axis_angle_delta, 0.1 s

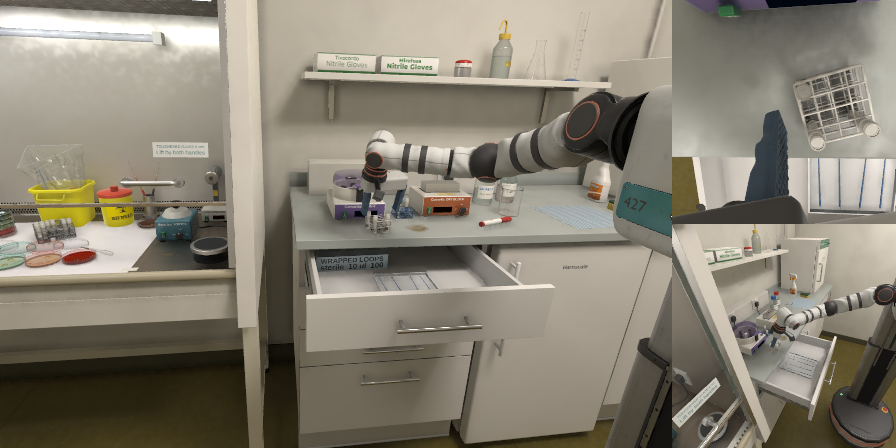R 342 -658 968, 7 -33 -94, -97 -25 1, 96. Camera 590 399 1303, -14 -93 -33, -99 14 3

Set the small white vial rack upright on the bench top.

position: 1.4 0.7 3.2; rotation: 0.63 -0.51 0.59 0.1; gripper: 9.6
